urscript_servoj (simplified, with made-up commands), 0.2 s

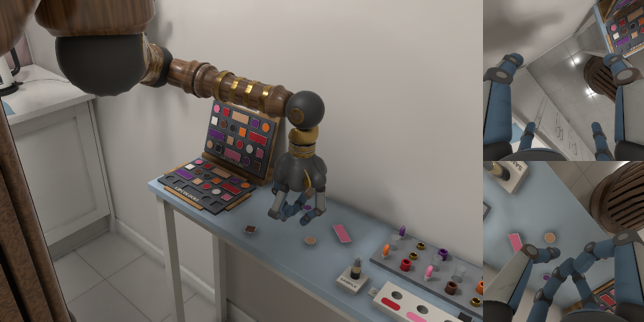R joints -36 71 109 130 116 89 6, 429 -440 66, 0 0 -100, 25 97 0, 25, tips 0 -22 179, 34 0 132, 0 23 179, 17 0 149. L joints 54 100 -87 110 -80 90 -34, 642 257 328, 0 0 -100, 0 -100 0, 195, tips 0 110 179, 110 0 179, 0 -110 179, -110 0 179. Torso joints 415. Base. Camera -353 -693 709, 76 39 -52, 46 -89 0
right: servoj([-0.6232, 1.2452, 1.8956, 2.2759, 2.0329, 1.5491, 0.1114])
right: rq_move(222)
right: set_thumb([0.000, -0.022, 0.179])
right: set_index([0.034, 0.000, 0.132])
right: set_middle([0.000, 0.023, 0.179])
right: set_ring([0.017, 0.000, 0.149])
left: servoj([0.9484, 1.7370, -1.5158, 1.9187, -1.3978, 1.5629, -0.5964])
left: rq_move(0)
left: set_thumb([0.000, 0.110, 0.179])
left: set_index([0.110, 0.000, 0.179])
left: set_middle([0.000, -0.110, 0.179])
left: set_ring([-0.110, 0.000, 0.179])
set_torso([0.415])
set_base([0.000, 0.000, 0.0000])

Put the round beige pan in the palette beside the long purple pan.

right: servoj([-0.5522, 1.2196, 1.8828, 2.2487, 2.0460, 1.5582, 0.0698])
right: set_index([0.035, 0.000, 0.132])
left: servoj([0.9493, 1.7360, -1.5171, 1.9187, -1.3986, 1.5626, -0.5975])
set_torso([0.416])
set_base([0.000, 0.000, 0.0003])
